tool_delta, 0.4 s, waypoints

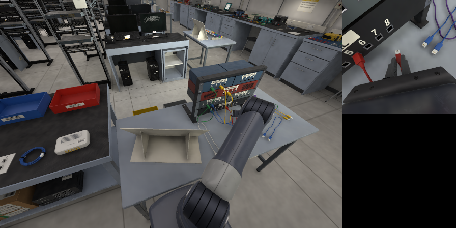R 495 712 710, 9 71 70, 99 -1 -12, 13. Base. Head -20 45. Camera 753, 0 71 71, 100 0 0

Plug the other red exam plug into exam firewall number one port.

R528478354524501477487
